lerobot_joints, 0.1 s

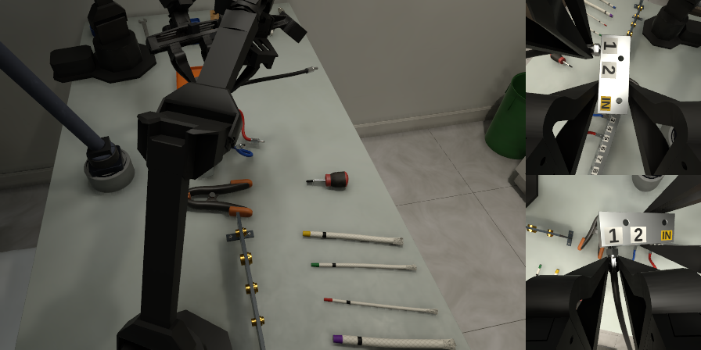R joints 55 31 43 16 119 51, 280 -78 243, -32 -5 -94, -17 99 0, 10. L joints 68 8 90 15 39 160, 235 -38 234, 11 -70 -71, -98 -18 1, 30. Camera 151 -651 672, 20 62 -76, 95 -32 0
{"right_j1.pos": 54.6, "right_j2.pos": 31.0, "right_j3.pos": 43.4, "right_j4.pos": 15.6, "right_j5.pos": 118.5, "right_j6.pos": 50.7, "right_grip.pos": 15, "left_j1.pos": 67.5, "left_j2.pos": 7.7, "left_j3.pos": 89.9, "left_j4.pos": 14.7, "left_j5.pos": 39.2, "left_j6.pos": 160.3, "left_grip.pos": 45}

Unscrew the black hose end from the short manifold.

{"right_j1.pos": 53.8, "right_j2.pos": 29.6, "right_j3.pos": 46.2, "right_j4.pos": 17.3, "right_j5.pos": 116.0, "right_j6.pos": 49.3, "right_grip.pos": 9, "left_j1.pos": 67.5, "left_j2.pos": 7.7, "left_j3.pos": 89.9, "left_j4.pos": 14.6, "left_j5.pos": 39.4, "left_j6.pos": 160.7, "left_grip.pos": 39}
